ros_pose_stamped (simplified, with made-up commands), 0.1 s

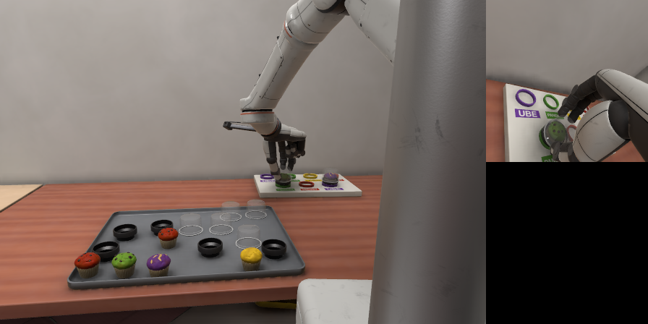R 835 146 879, 27 -17 -95, 82 -47 32, 46, tips 21 30 177, 34 97 178, 9 98 178, -14 59 82, -31 58 74. Base. Camera -215 249 1143, 97 2 -22, 3 -100 0
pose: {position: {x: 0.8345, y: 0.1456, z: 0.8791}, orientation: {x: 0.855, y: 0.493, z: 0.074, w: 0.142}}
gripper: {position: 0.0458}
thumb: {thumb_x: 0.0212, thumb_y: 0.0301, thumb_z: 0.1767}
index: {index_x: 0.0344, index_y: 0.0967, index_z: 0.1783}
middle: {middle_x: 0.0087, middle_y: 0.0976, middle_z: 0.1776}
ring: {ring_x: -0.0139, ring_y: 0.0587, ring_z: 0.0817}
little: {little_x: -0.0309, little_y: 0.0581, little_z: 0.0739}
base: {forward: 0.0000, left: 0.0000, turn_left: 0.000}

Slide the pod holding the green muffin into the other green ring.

pose: {position: {x: 0.8367, y: 0.1427, z: 0.8783}, orientation: {x: 0.861, y: 0.496, z: 0.050, w: 0.096}}
gripper: {position: 0.0311}
thumb: {thumb_x: 0.0222, thumb_y: 0.0377, thumb_z: 0.1756}
index: {index_x: 0.0335, index_y: 0.0918, index_z: 0.1774}
middle: {middle_x: 0.0087, middle_y: 0.0961, middle_z: 0.1772}
ring: {ring_x: -0.0148, ring_y: 0.0600, ring_z: 0.0810}
little: {little_x: -0.0305, little_y: 0.0581, little_z: 0.0737}
base: {forward: 0.0000, left: 0.0001, turn_left: 0.000}
